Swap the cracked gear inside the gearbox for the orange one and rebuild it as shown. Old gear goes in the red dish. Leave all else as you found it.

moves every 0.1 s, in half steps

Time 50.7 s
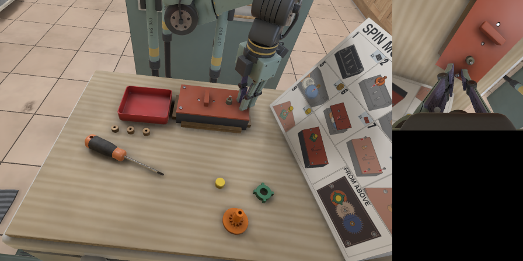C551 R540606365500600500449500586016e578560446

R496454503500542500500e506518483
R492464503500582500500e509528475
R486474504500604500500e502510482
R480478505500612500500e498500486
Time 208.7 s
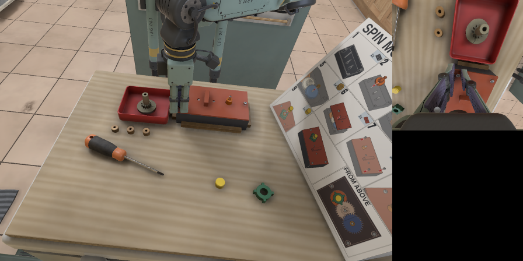C551 R497608359500600500491500600014e567557415

R500500500500496500500
R500500500
hold
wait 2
R498500502500500500486
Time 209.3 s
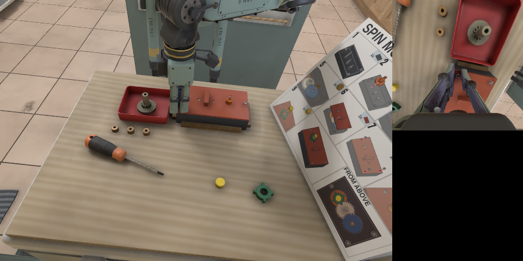C551 R497609359500600500486500599014e567557415

hold
R500500500
hold
hold
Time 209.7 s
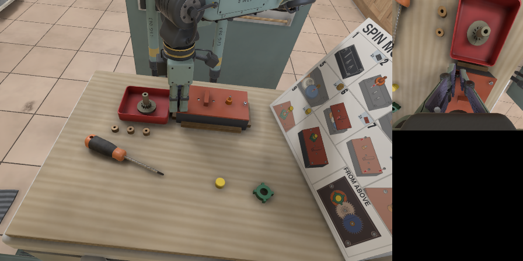C551 R497608360500600500486500599008e567557415

hold
R500500500500508500500
R501500504500550500500
R501500506500596500500
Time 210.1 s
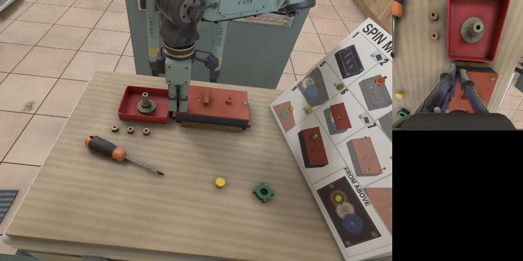C551 R497608360500600500510500599008e568559415

R503500506500618500500e512562472
R505500505500622500500e511554478
R504500503500620500500e505526491
R504500503500620500500e503498506
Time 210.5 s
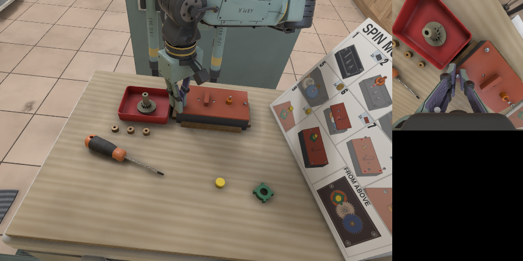C551 R497609361500600500584500554008e570569411

R506500501500620500500e503502504
R506500501500620500500e502504502
R506500499500622500500e502504502
R504500499500624500500e502506500
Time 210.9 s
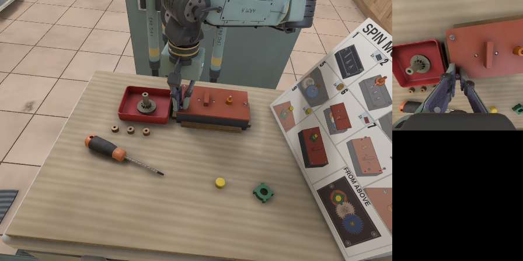C551 R499609361500600500595500468008e571569412

R504500497500622500500e501496504
R503500496500622500500e500500500
R503500496500622500500e500504498
R501500494500622500500e498494500
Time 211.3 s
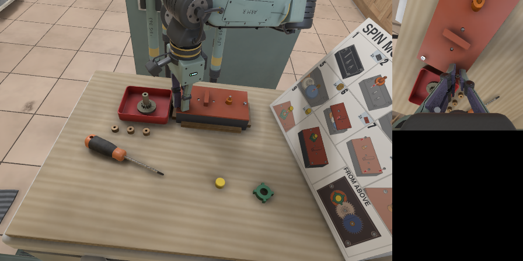C551 R500609360500600500535500406008e571569412

R499500494500620500500e498490502
R497500494500624500500e498496498
R497500494500622500500e496492499
R495500495500624500500e497500494
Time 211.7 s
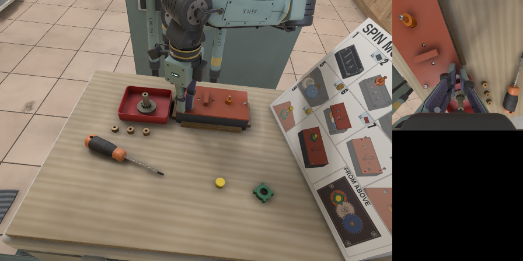C551 R500609359500600500448500414008e570568412

R496500497500622500500e497502494
R494500497500624500500e497498496
R494500499500622500500e497504492
R494500499500624500500e497500494
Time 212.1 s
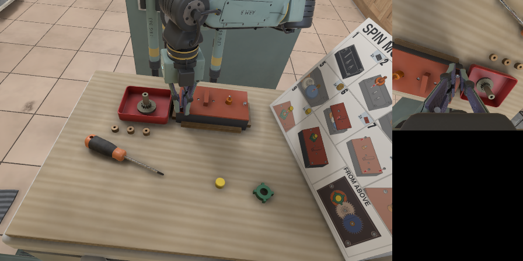C551 R498609358500600500401500487008e569568410

R494500501500622500500e499510492
R494500503500616500510
R496500503500576500506
hold
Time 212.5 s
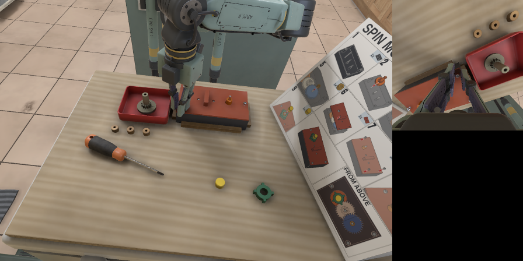C551 R497609358500600499414500551014e569573407

hold
R502500500502492500500
R504500499502450500500
R504500497500404500500e500454526
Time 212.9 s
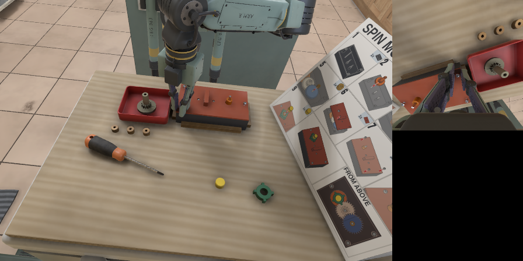C551 R498609358500600500404500529014e569571408

R506500499498380500500
R506500501500378500500
R506500501500378500500e498460527
R506500501500380500500e500478518
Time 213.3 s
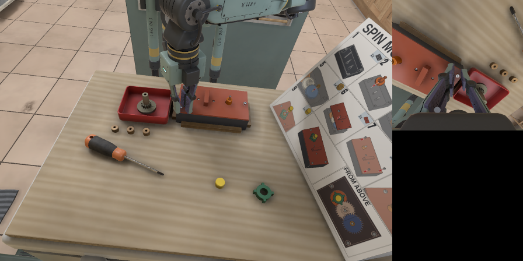C551 R499609358501600500417501444014e568560414

R505500505500378502500e505500507
R503500506500378500500e503498508
R503500506500376500500e501494508
R501500506500376500500e503502504
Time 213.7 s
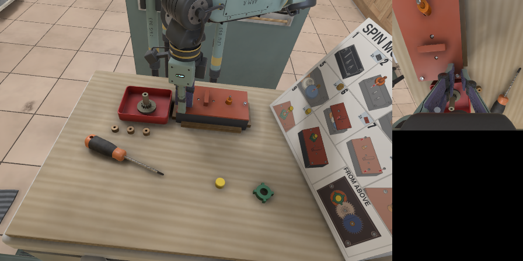C551 R500609360500600500493500400014e569559416

R501500506500378500500e501496506
R499500506500378500500e499494506
R497500506500378500500e500500502
R495500505500380500500e500500500
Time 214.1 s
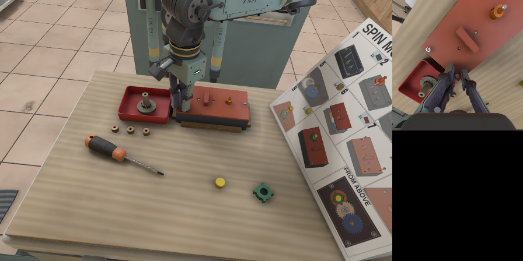C551 R499609361500600500573500432014e569559417

R494500503500378500500e498496498
R494500503500378500500e500500498
R494500501500376500500e497502494
R494500499500376500500e497504492
